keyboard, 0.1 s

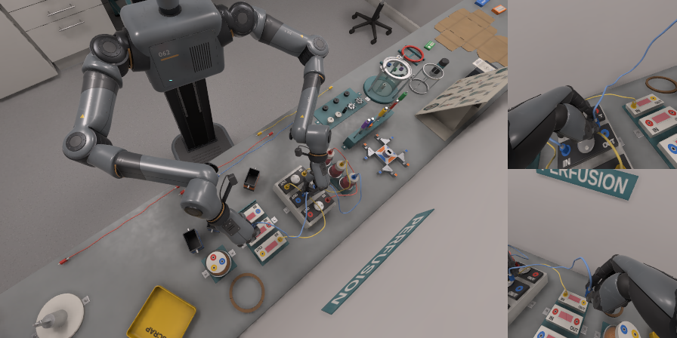R 33 736 130, 30 93 21, 60 -1 -80, 0, tips 15 42 122, 25 61 126, 6 47 120, -14 43 56. L 243 849 279, -34 91 -25, -61 -1 79, 0, tips 17 -42 123, 25 -62 127, 6 -33 114, -14 -43 56. Base. Camera 1780, 5 92 40, 100 -6 0

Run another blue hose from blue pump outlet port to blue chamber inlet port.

R> f2 L> f4 thumb 0 -3 -4 index 0 -3 3 middle 0 1 0
